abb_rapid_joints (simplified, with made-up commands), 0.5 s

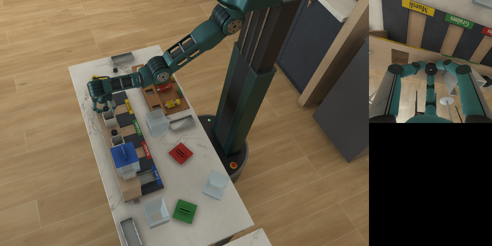R joints -1 52 44 -40 -104 -82, 616 -55 156, 0 -1 -100, 24 97 -1, 27, tips 0 -22 152, 19 11 153, -18 11 152. Torso joints 684. Base. Camera 667 850 1347, -26 -49 -83, -92 38 6
MoveAbsJ [-1.5,51.9,43.7,-40.0,-104.3,-81.8], v10, fine, tool0;
g_MoveTo 26.9;
Set_thumb [0.0,-21.9,151.6];
Set_index [19.4,11.2,152.6];
Set_middle [-18.2,10.5,152.3];
Set_torso [684.2];
Set_base [0.0,0.0,0.0];

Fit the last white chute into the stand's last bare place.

g_MoveTo 36.5;
Set_thumb [0.0,-25.9,152.1];
Set_index [23.3,12.9,152.9];
Set_middle [-22.8,13.0,152.6];
